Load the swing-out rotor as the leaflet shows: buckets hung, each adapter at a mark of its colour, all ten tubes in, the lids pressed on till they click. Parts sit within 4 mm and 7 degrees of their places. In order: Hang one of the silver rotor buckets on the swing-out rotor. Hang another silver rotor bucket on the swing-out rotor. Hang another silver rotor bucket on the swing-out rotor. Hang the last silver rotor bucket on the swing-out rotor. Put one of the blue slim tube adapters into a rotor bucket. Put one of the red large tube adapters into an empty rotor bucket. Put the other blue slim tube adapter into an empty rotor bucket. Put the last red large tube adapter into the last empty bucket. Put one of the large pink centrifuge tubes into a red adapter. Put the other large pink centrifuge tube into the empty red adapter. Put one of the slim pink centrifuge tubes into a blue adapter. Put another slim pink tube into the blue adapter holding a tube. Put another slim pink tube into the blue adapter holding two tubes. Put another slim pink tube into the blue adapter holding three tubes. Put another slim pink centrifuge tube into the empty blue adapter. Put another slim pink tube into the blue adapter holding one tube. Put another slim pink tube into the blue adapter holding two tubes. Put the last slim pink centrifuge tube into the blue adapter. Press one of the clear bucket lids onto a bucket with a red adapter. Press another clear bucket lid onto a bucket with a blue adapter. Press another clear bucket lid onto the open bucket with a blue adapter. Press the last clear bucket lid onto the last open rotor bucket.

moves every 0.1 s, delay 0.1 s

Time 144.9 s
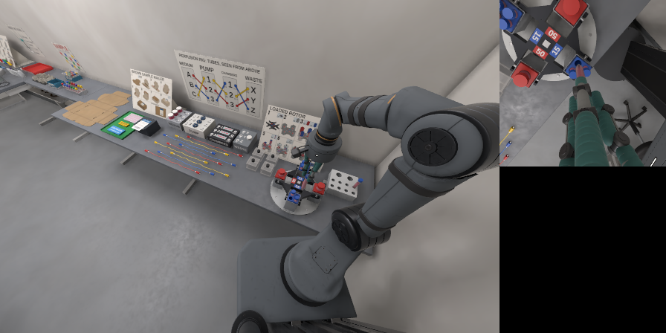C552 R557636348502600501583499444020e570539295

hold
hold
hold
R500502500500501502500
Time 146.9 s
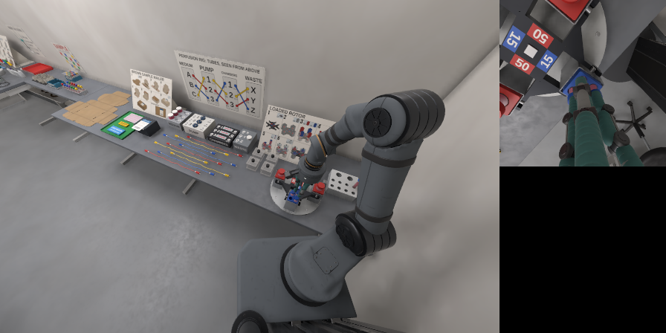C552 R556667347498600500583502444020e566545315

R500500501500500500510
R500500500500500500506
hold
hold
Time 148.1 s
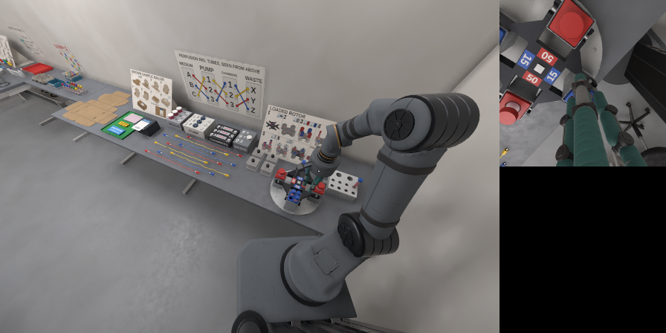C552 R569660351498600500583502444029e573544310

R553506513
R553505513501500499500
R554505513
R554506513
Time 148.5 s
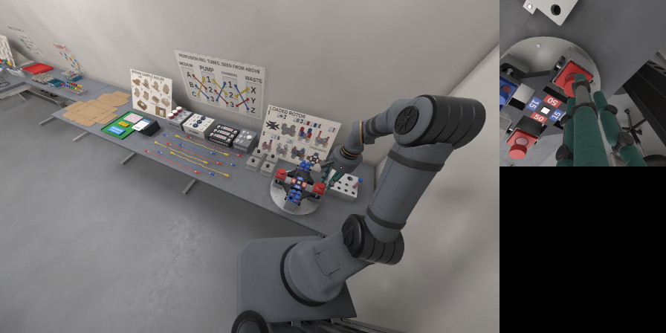C552 R592662356498600500583502444029e584548315

R553506514
R553506514501500498500
R554506514
R553505513
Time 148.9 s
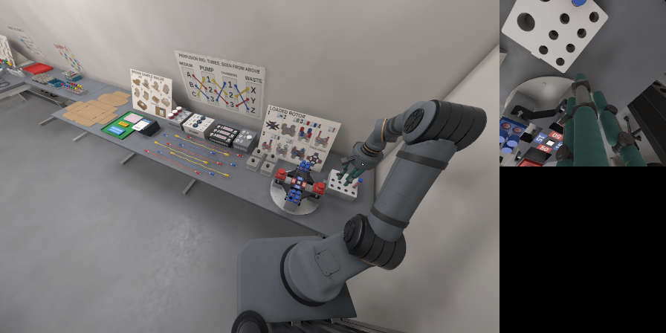C552 R615664362498600500583502444029e596554320

R549505513
R539504511e522521507
R527503508
R514501503
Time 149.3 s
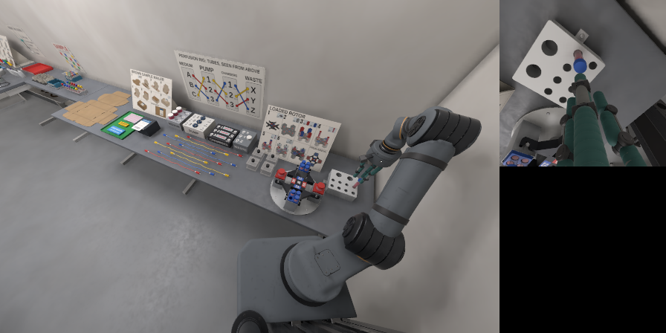C552 R636666366499600500583501444029e607563324

R504500502501500499500
hold
hold
R502508501
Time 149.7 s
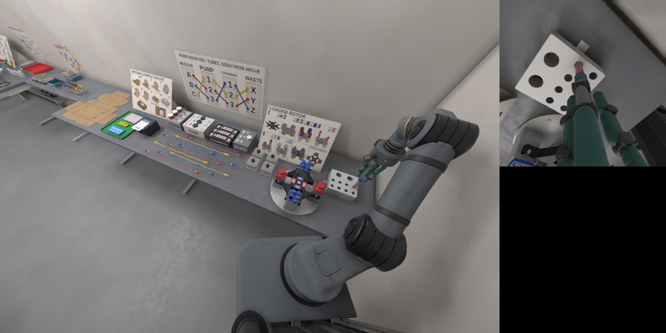C552 R640667368500600501583501444029e610565325

R503515502500500499500
R503518503
R501516502501500500485
R500511500501500500500
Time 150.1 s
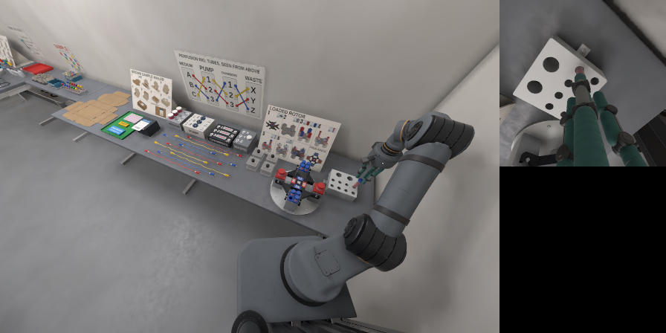C552 R641672368500600501583500444029e611568327

R500505499
hold
hold
R500491500
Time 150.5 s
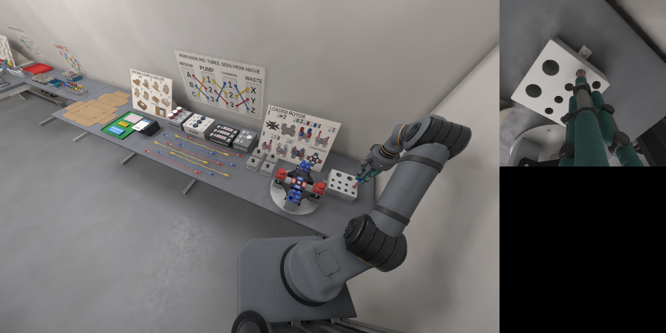C552 R641674368500600502583501444020e611569327

R500480500
R500467500
R499460500
R495458498
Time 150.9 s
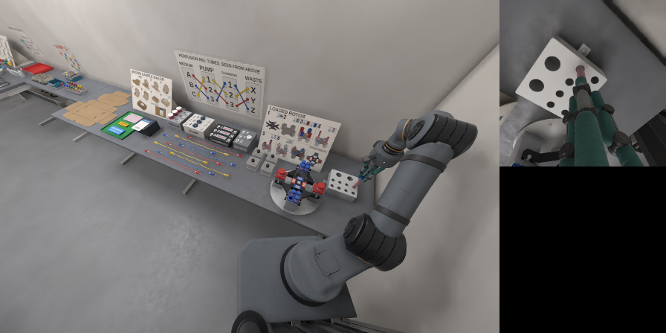C552 R641667368500600502583501444019e609565325

R488460496
R478463494
R468468491
R459478489
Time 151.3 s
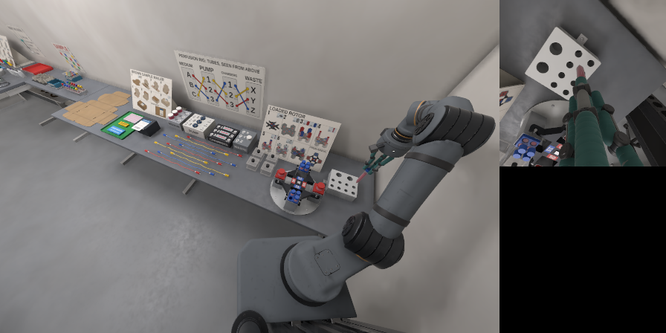C552 R635649367501600503583501444019e603556320

R452485488
R450490487
R450492487
R450492487e477488480
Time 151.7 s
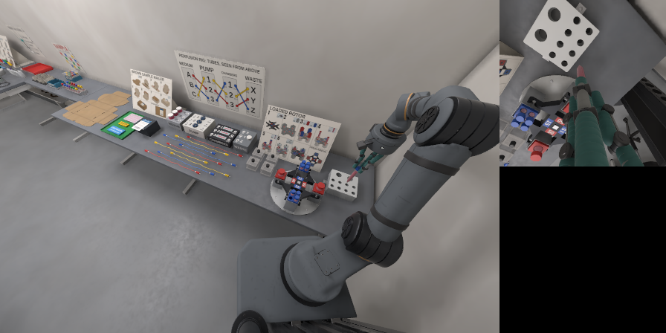C552 R616641362501600503583501444019e591547311

R450492487499500500500e479490480
R451492486e479491481
R450492487
R449493488
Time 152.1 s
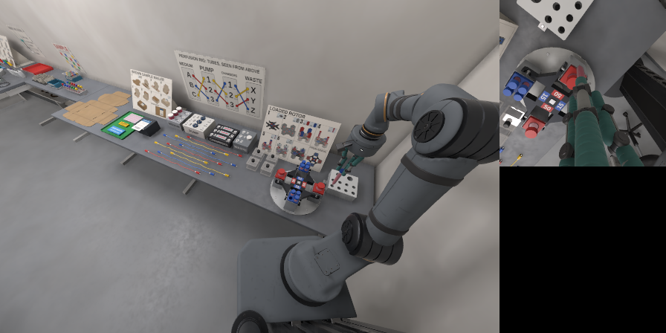C552 R595638356502600502583500444019e580542302

R450493487
R450492487
R449492487
R450492488
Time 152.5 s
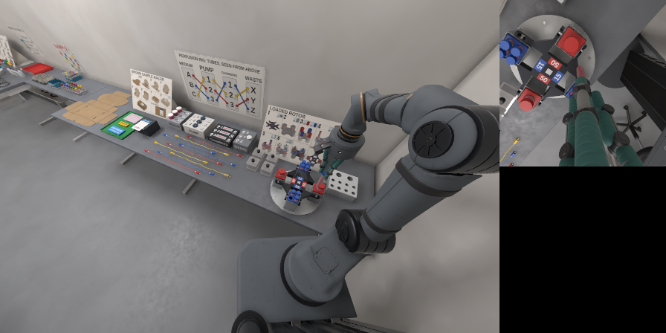C552 R573634351501600502583500444019e573539294

R451494488500500500500
R458502490
R468510491
R481517495
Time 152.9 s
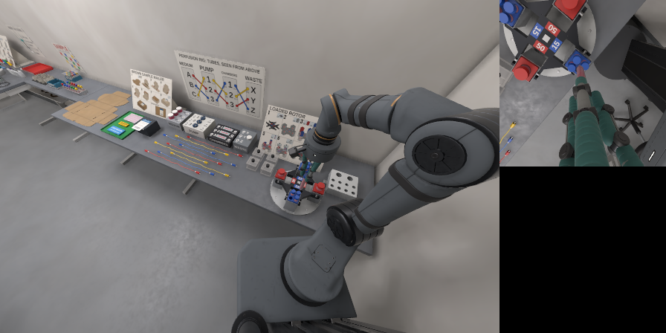C552 R553633345502600503583500444019e569539291

R492519498
R498512500
hold
R500500500
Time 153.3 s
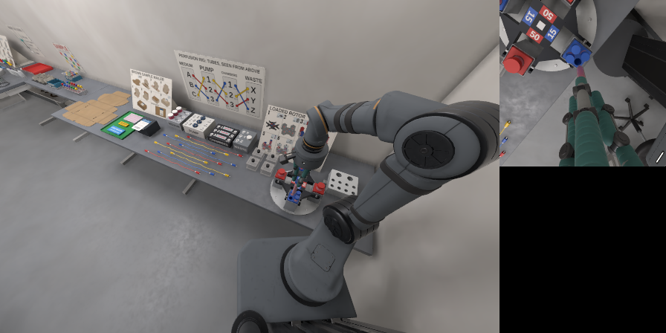C552 R548639344501600502583500444019e567539294

hold
hold
R500502500500500501500
R500505501499500502500
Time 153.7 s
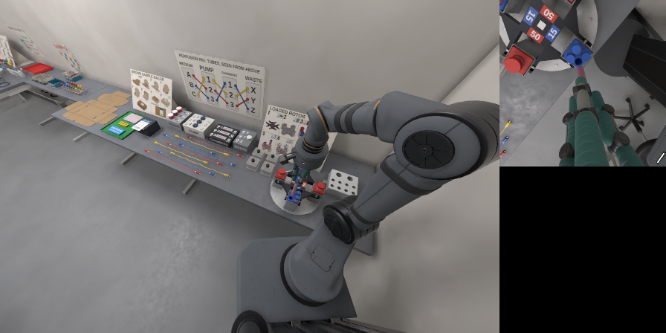C552 R548639344501600502583501444019e567539294

R500513500499500502500
R500520501500500501500
R500523500
R500523500
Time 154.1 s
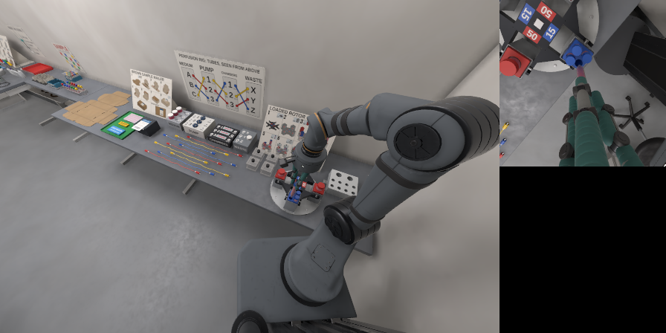C552 R548646344499600501583502444019e566539298

R500528500e498505518
R500533500e498508522
R501532499e496510521
R500527500e495509517
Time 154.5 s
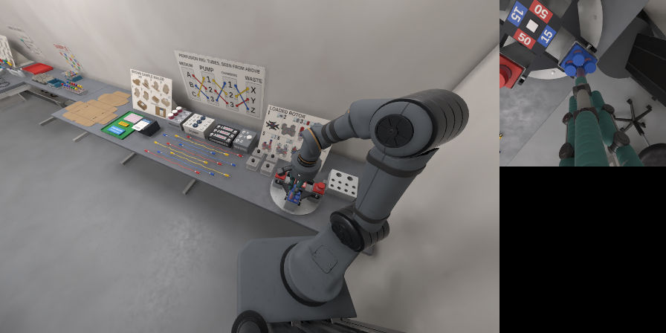C552 R548659344499600501583501444019e564541306

R499521500e496509512
R499515500
R500507500
hold
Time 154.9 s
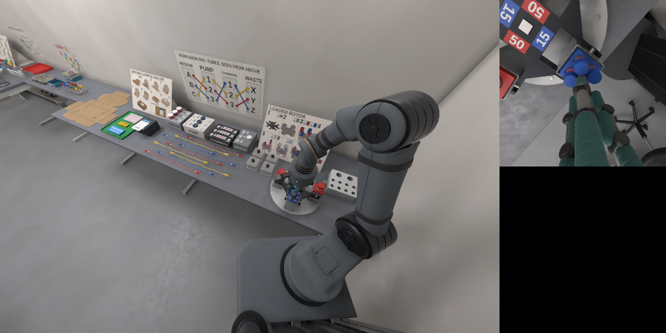C552 R548667345499600502583502444020e562545313

hold
hold
R500500500500500500510
R500500500500500500506
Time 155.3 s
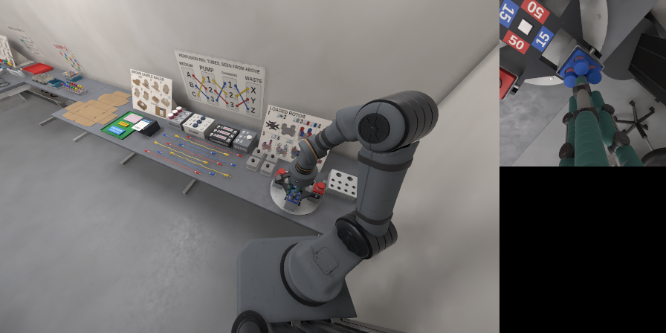C552 R548667345499600502583502444020e562545313

hold
hold
R500498500
R499491501
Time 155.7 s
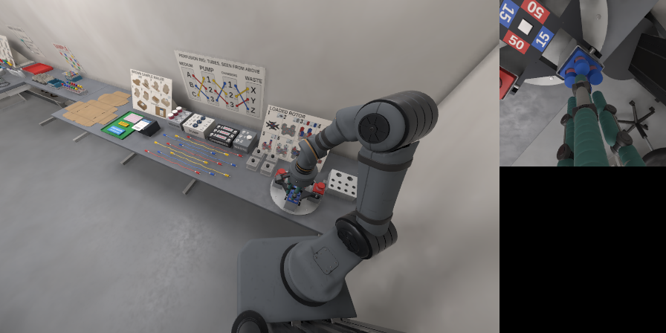C552 R548667345499600502583502444026e562545313

R497483505
R492482514
R485487524500500500505
R478497535
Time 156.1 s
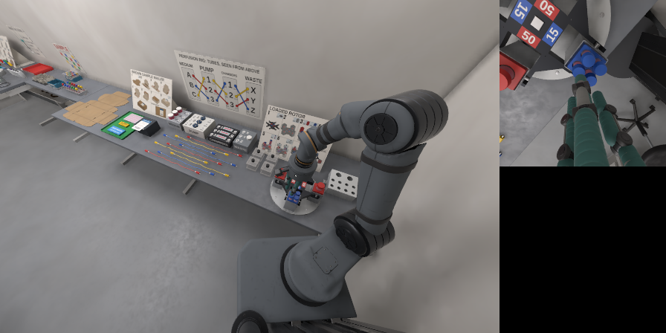C552 R545661349499600502583502444026e562544311

R474505541
R473508544
R473508544
R472508544
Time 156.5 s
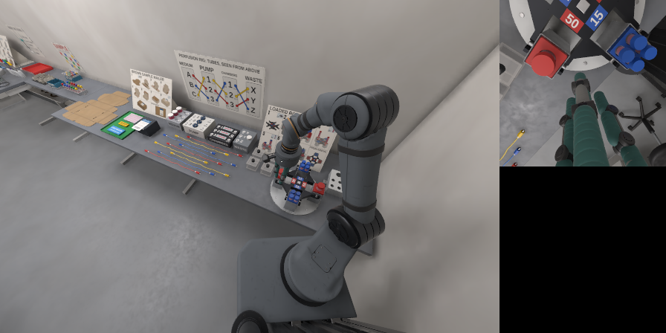C552 R535662366499600501583502444031e555548324

R472509544
R472509544501500499500
R473509544
R472508544
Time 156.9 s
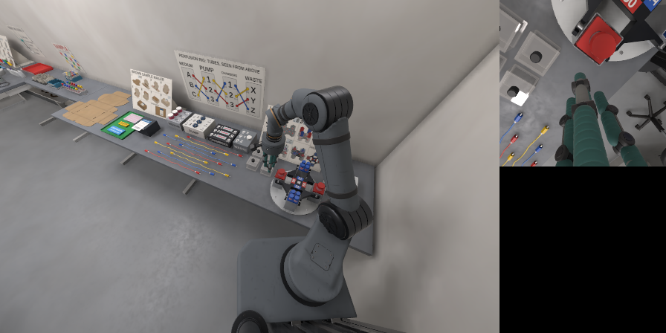C552 R522666385500600500583501444031e544556340

R473508544
R473508544
R473510543
R476516538
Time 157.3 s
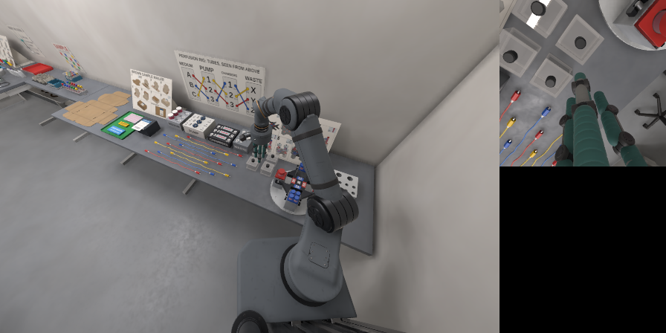C552 R511669403500600500583500444031e533567354

R482523530501500500500
R490524518
R496521508
R499511502
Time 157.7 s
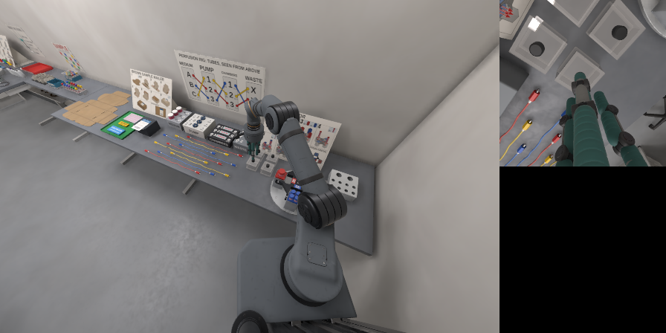C552 R504679414500600500583500444031e525580364

hold
R500500500
hold
R500502500
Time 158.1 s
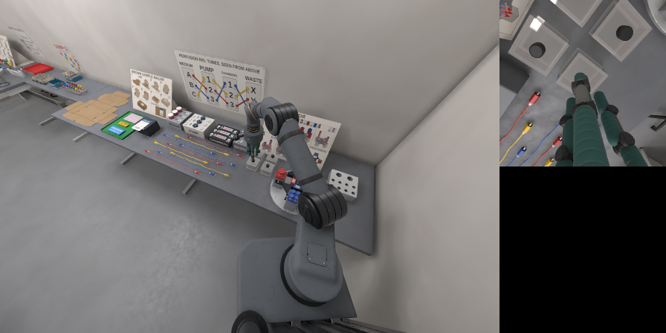C552 R504681415500600501583501444031e525582365

R500509500
R501517499e502513502
R501521499e501514503
R501519500500499500482e500513503
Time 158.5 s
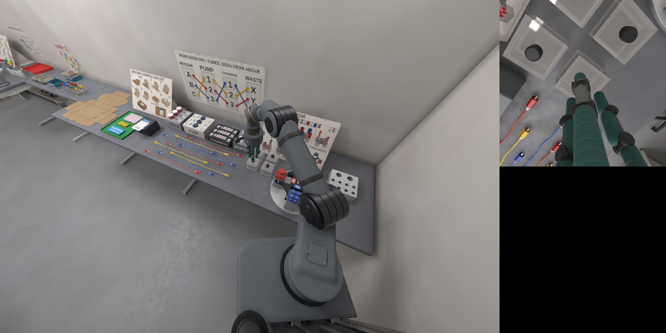C552 R504685414500600501583501444031e525585365

R500512500e499506502
R500506500e500504501
hold
hold
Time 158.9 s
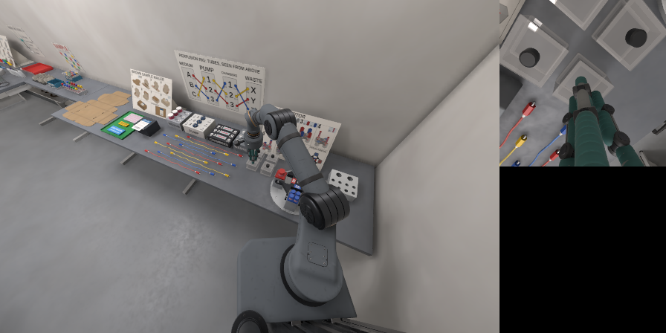C552 R504690414500600501583501444019e525588366

hold
R500500500500500500493
R500500500500500500504
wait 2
R501489500
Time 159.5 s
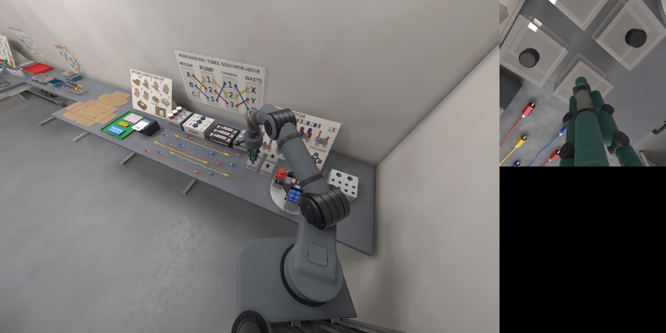C552 R504690414500600501583501444019e525588366

R502477498
R507466493
R513460487
R521459481
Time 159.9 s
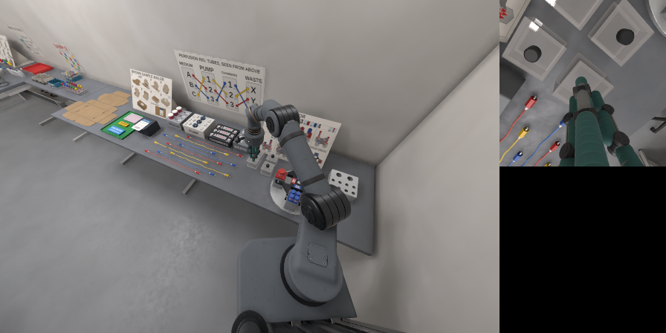C552 R506681413500600501583501444019e527582363

R527463474
R531466469
R533468467
R534470467
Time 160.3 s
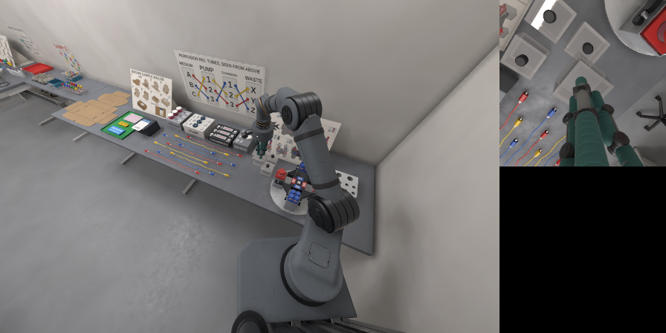C552 R516665403500600502583502444019e536566352

R534471467
R533471468
R532472469
R528482472
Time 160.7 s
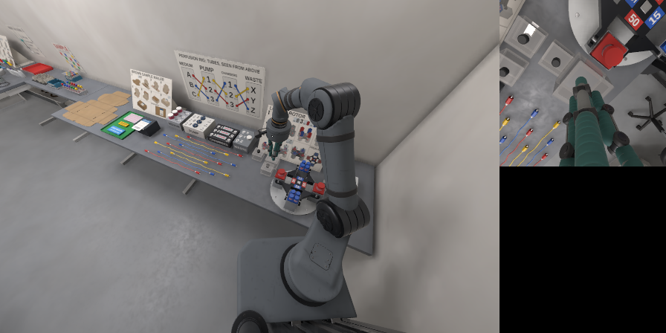C552 R531652389500600502583502444019e549553338

R522495478
R513508488
R506516495
R502513498
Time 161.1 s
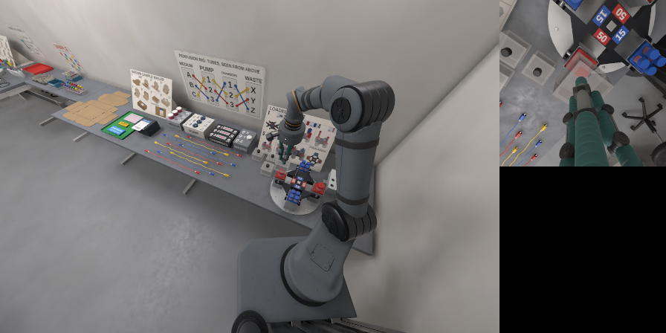C552 R540649380500600501583501444019e555548329

hold
hold
hold
R500503500
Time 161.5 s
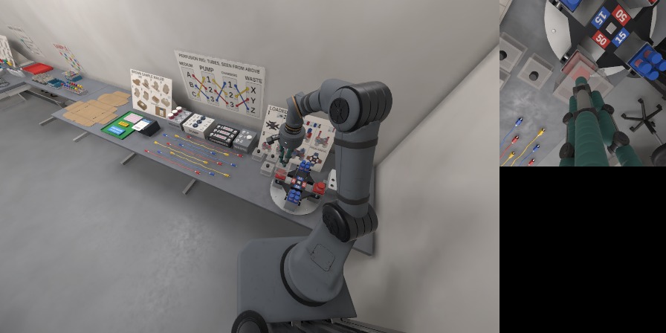C552 R541652379500600501583501444019e555549330

R500507500
R500516500
R499523500
R500524500
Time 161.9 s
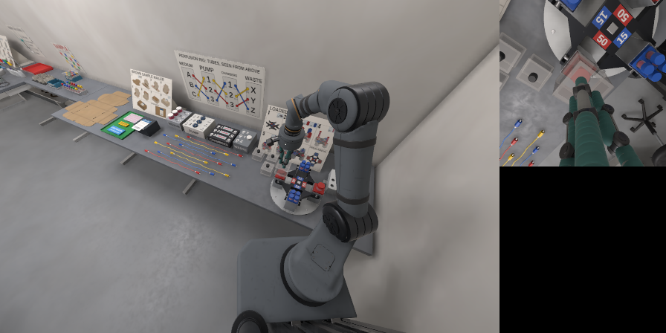C552 R541656379500600501583500444019e555550332

R500520500
R500516500
R500513500
R500512500
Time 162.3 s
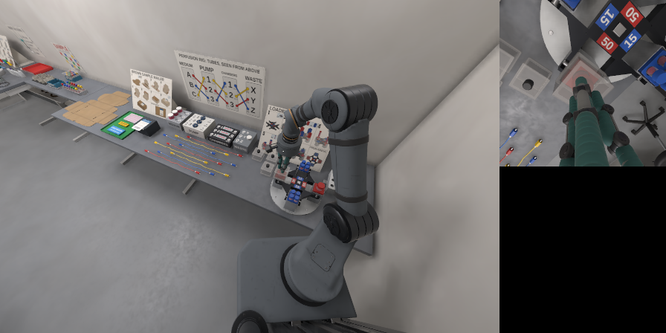C552 R541665379500600501583500444019e554554336

R500515500
R500516500
hold
hold
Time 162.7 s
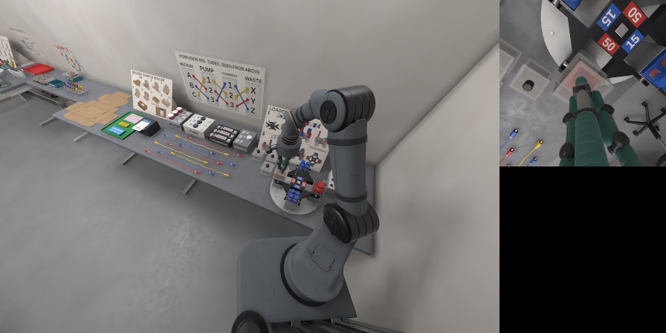C551 R540666381500600502583501444019e553554338

hold
R500503500
R500494500
R500492500
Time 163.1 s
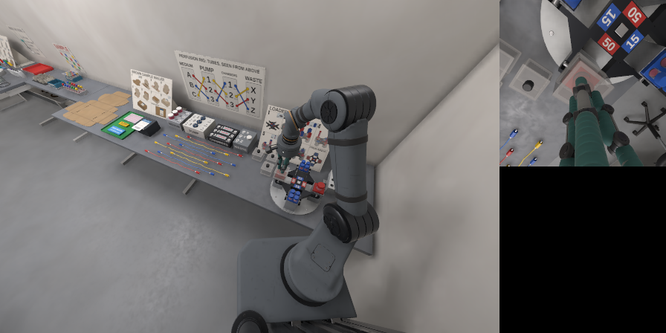C552 R541666380500600501583501444019e554554336

hold
hold
hold
hold
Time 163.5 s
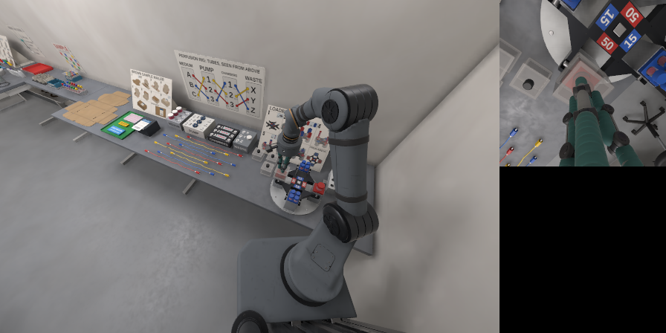C552 R541664379500600501583501444019e554553336

hold
hold
R500502499
R500505500500500500512
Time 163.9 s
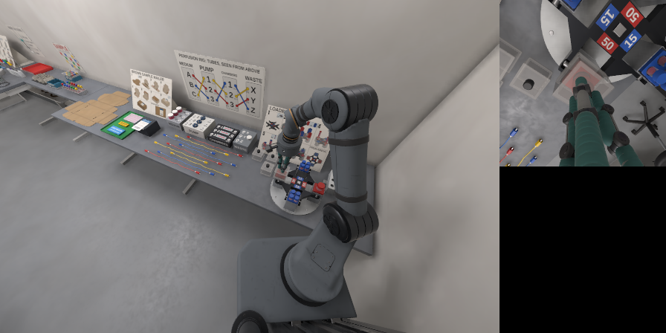C552 R541664379500600501583501444019e554553335

R500504500
hold
hold
hold
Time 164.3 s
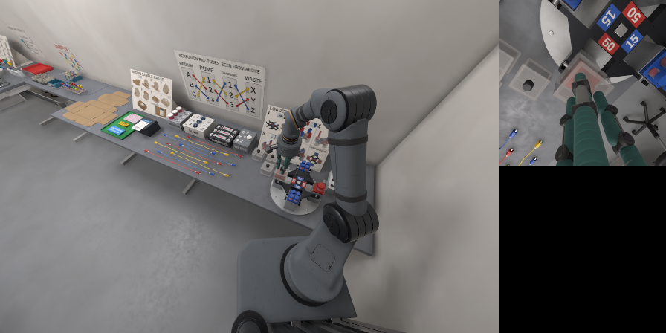C552 R541666380500600501583501444031e554554336

hold
R500499499
R500492499
R500482501
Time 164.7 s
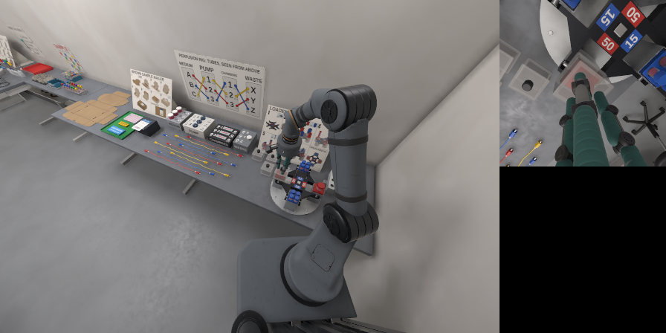C552 R541665379500600501583500444031e554554336

R498472504
R496469507
R491480513
R488497520e493510514
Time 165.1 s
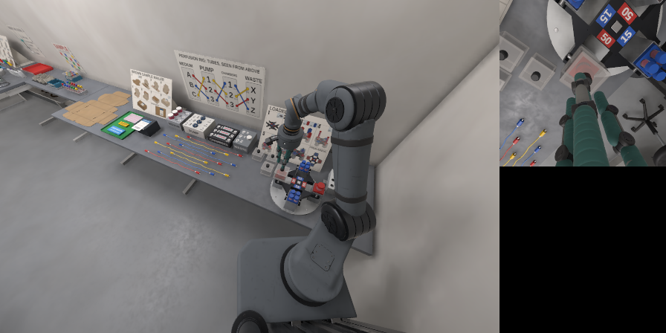C552 R539654382500600501583501444031e554550333

R484515526
R483528529
R481534530
R481536530
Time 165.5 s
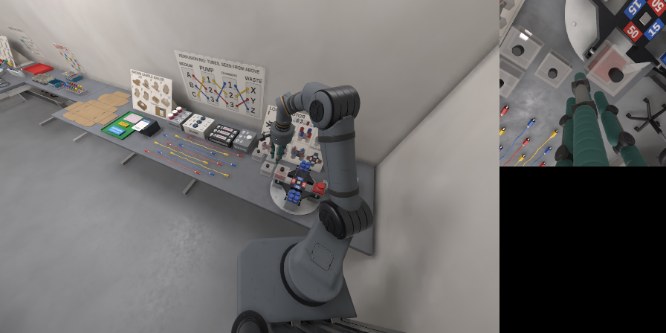C552 R533661392500600500583500444031e549557342

R483538527
R487537523
R492530515
R496522507
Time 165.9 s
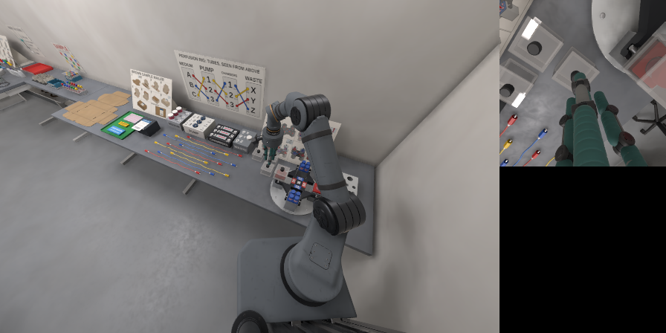C552 R526677403500600500583500444031e542570355

R499512502
R500504500
R500500500
hold
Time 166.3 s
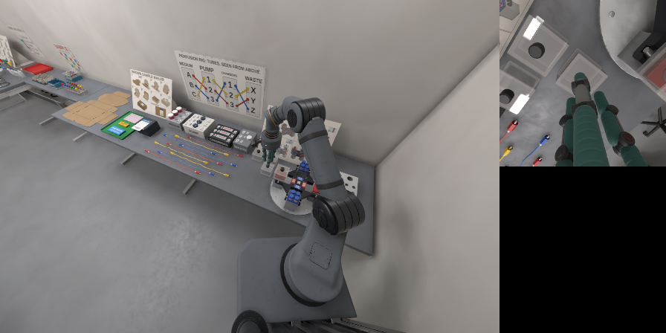C552 R526681404500600501583500444031e541574358

R500501500
R500509500
R500517500
R500520500500499500500
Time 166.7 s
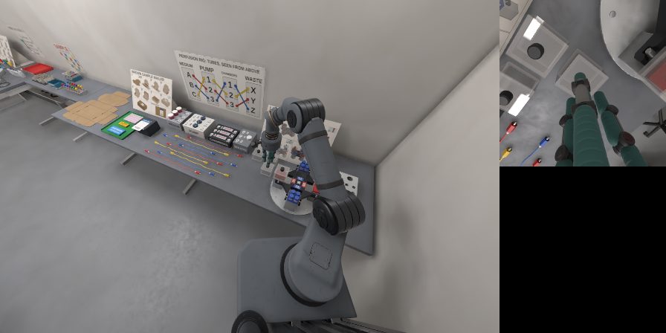C552 R526683404500600501583500444031e541574358

R500518500501499500482
R500512500
R500505500
hold
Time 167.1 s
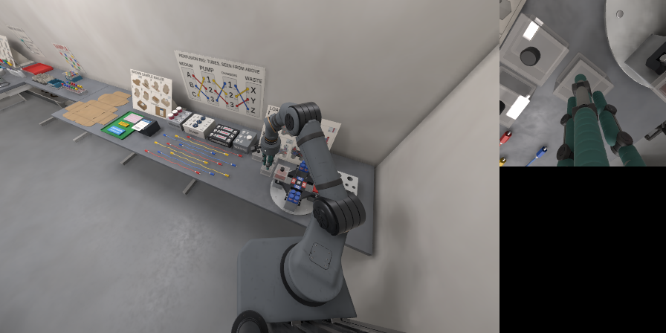C552 R526690404500600501584501445023e540579360

hold
hold
R500500500500500500493
hold
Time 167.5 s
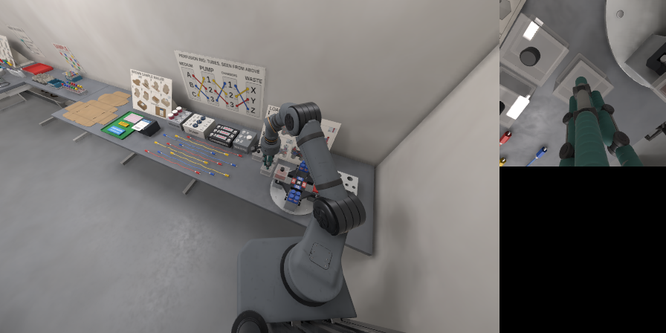C552 R526690404500600502584501445019e540579360

hold
R500490500
R500477500
R501465499
R501458499
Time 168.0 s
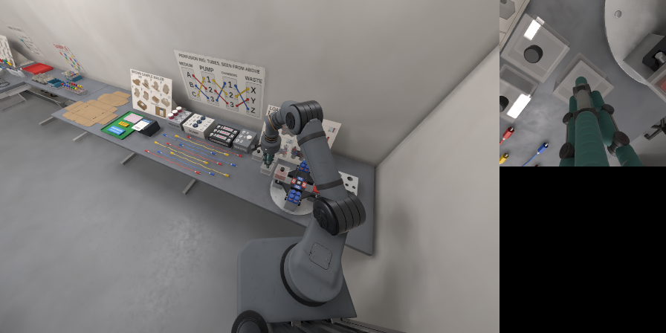C552 R526685404500600502584501445019e540576359

R500455499
R499454499
R501455498
R503457494
